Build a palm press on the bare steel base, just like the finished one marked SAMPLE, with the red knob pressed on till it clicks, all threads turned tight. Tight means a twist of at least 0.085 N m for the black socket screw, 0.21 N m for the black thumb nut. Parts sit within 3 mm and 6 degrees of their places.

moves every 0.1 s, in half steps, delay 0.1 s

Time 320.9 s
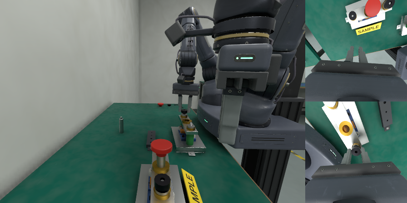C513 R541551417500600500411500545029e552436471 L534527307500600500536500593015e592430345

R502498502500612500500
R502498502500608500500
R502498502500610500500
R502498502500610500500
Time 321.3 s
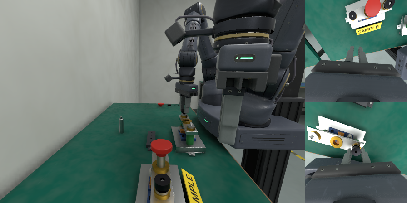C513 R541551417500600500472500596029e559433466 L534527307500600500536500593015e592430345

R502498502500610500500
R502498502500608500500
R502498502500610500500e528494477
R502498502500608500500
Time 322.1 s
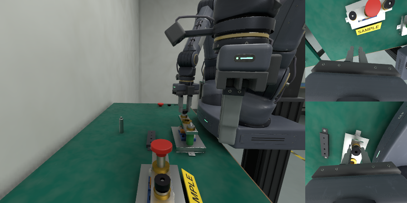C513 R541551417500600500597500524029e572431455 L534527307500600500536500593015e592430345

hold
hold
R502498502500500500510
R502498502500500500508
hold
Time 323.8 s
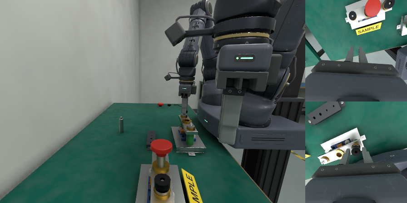C513 R541551417500600500522500598037e564432462 L534527307500600500536500593015e592430345

R502500502498392500500
R504500501500392500500
R502500502500394500500
R500498502500394500500
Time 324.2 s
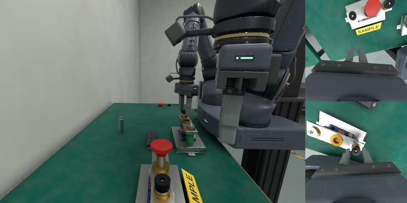C513 R541551417500600500445500584037e557434468 L534527307500600500536500593015e592430345

R500498502500394500500
R502500502500394500500
R502500502500394500500
R502500502500392500500
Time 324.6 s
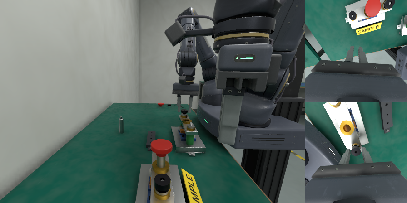C513 R541551417500600500402500520037e550437473 L534527307500600500536500593015e592430345

R502498502500392500500
R502498502500392500500
R502500502500392500500
R502500502500390500500
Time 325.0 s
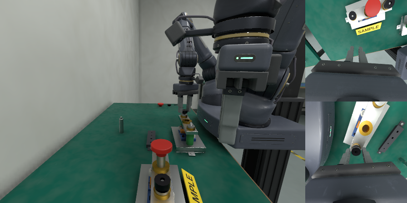C513 R541551417500600500417500444037e544442477 L534527307500600500536500593015e592430345

R502500502500392500500e467528522
R503500504500394500500
R503500504498394500500
R500498502498394500500
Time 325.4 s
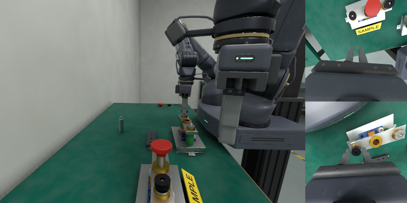C513 R541551417500600500482500402037e537448481 L534527307500600500536500593015e592430345

R500498502500392500500
R502500502500392502500
R502500502500390500500
R502500502500392500500
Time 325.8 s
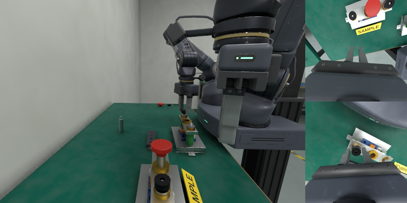C513 R541551417500600500559500419037e532453485 L534527307500600500536500593015e592430345

R502500502500392500500e472538513
R502500502500398500500
R500498502500436500500
R500498502500478500500
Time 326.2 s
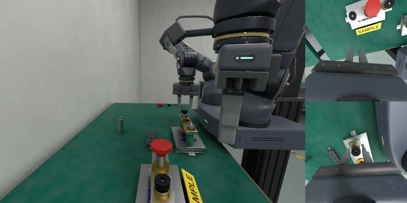C513 R541551417500600500598500482037e526461487 L534527307500600500536500593015e592430345

hold
hold
R502500502498500500463
hold
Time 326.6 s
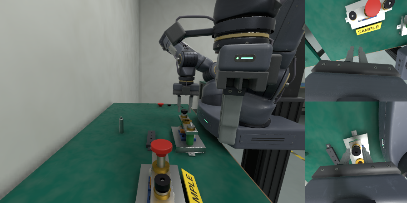C513 R541551417500600500599500484037e526462487 L534527307500600500536500593015e592430345

hold
R502498502
hold
hold
R502498502500508500500
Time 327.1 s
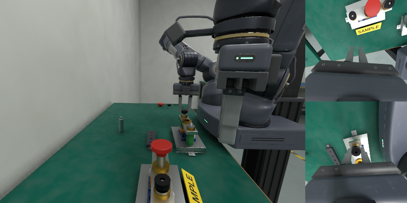C513 R541551417500600500599500484028e526462488 L534527307500600500536500593015e592430345

R502498502500544500500
R502498502500584500500
R502498502500602500500
R502498502500610500500
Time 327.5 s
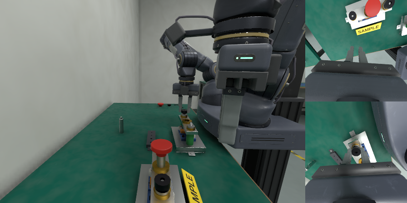C513 R541551417500600500589500455027e528458487 L534527307500600500536500593015e592430345

R502498502500608500500e520472486
R502498502500606500500
R500498502500608500500
R500498502500610500500
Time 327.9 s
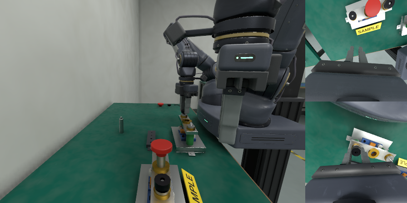C513 R541551417500600500519500402027e535450483 L534527307500600500536500593015e591430345

R500498502500608500500
R500498502500608500500
R500498502500608500500
R500498502500610500500
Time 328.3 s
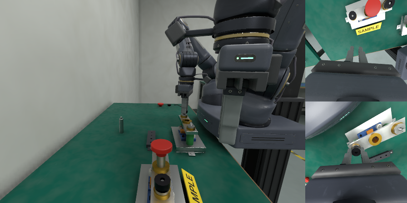C513 R541551417500600500453500412027e539445480 L534527307500600500536500593015e592430345

R501498504500610500500
R501498504500608500500
R503498504500606500500
R503498504500608500500e525484483
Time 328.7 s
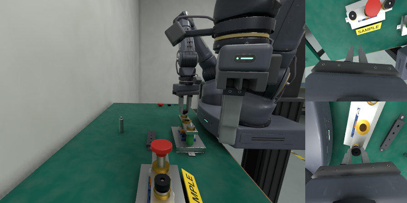C513 R541551417500600500404500473027e546440475 L534527307500600500536500593015e591430345

R503498504500608500500
R503498504500606500500
R503498504500606500500
R503498504500606500500
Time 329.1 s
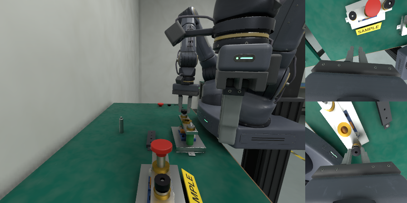C513 R541551417500600500414500551027e552437471 L534527307500600500536500593015e592430345

R503498504500608500500
R503498504500608500500
R503498504500608500500
R502498502500606500500
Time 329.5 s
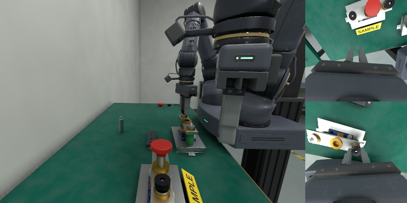C513 R541551417500600500477500597027e558434466 L534527307500600500536500593015e592430345

R502498502500608500500
R502498502500608500500
R502498502500608500500
R502498502500608500500
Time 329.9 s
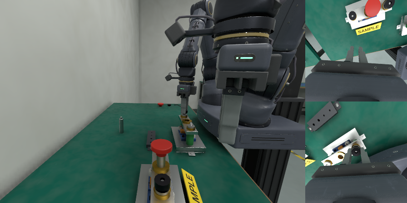C513 R541551417500600500561500579027e567431459 L534527307500600500536500593015e592430345

R502498502500606500500e530498476
R502498502500600502500
R502498502500562502500
R502498502500524500500
